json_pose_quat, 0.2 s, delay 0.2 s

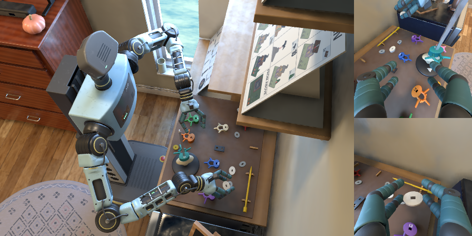R 590 -190 936, 78 32 -53, 39 -92 1, 33, tips 19 -25 131, 19 25 131, -19 28 132, -19 -28 132. L 396 46 938, 38 -67 -64, -87 -49 0, 64, tips 19 40 131, 19 -40 131, -19 -40 131, -19 40 131. Base. Camera 589 -631 2257, -19 47 -87, 97 24 -8
{"right": {"position": [0.590, -0.190, 0.936], "rotation": [0.091, -0.857, -0.176, -0.475], "gripper": 0.033, "thumb": [0.019, -0.025, 0.131], "index": [0.019, 0.025, 0.131], "middle": [-0.019, 0.028, 0.132], "ring": [-0.019, -0.028, 0.132]}, "left": {"position": [0.396, 0.046, 0.938], "rotation": [0.214, 0.782, -0.457, 0.366], "gripper": 0.064, "thumb": [0.019, 0.040, 0.131], "index": [0.019, -0.040, 0.131], "middle": [-0.019, -0.040, 0.131], "ring": [-0.019, 0.040, 0.131]}, "base": [0.000, 0.000, 0.000]}

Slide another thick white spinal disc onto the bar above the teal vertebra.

{"right": {"position": [0.526, -0.168, 1.019], "rotation": [0.217, -0.782, -0.394, -0.432], "middle": [-0.019, 0.015, 0.129], "ring": [-0.019, -0.015, 0.129]}, "left": {"index": [0.019, -0.041, 0.131], "ring": [-0.019, 0.039, 0.131]}}
